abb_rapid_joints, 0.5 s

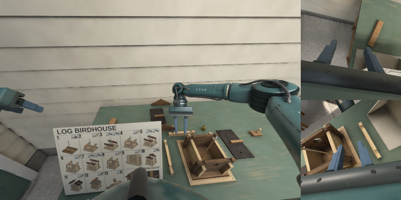R joints 89 33 -110 77 -53 100 -120, 394 -181 165, -69 7 -72, 26 96 -15, 32. L joints 106 91 -88 117 -94 81 26, 428 423 328, 47 -1 -88, -1 -100 0, 63. Torso joints 497. Base. Head -5 38. Camera 116 -8 588, 78 -7 -62, -9 -100 0
T_ROB_R: MoveAbsJ [89.4,32.5,-109.7,77.4,-52.8,100.4,-120.2], vmax, fine, tool0;
T_ROB_R: g_MoveTo 31.5;
T_ROB_L: MoveAbsJ [105.6,90.7,-87.9,116.9,-94.2,80.7,25.7], vmax, fine, tool0;
T_ROB_L: g_MoveTo 62.5;
Set_torso [497.3];
Set_base [0.0,0.0,0.0];
Set_head [-5.0,38.1];

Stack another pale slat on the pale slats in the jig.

T_ROB_R: MoveAbsJ [79.4,19.8,-109.8,66.8,-57.3,96.6,-136.2], vmax, fine, tool0;
T_ROB_L: MoveAbsJ [105.3,90.8,-88.2,117.0,-94.4,80.2,25.8], vmax, fine, tool0;
Set_torso [500.0];
Set_base [-0.1,-0.2,0.0];
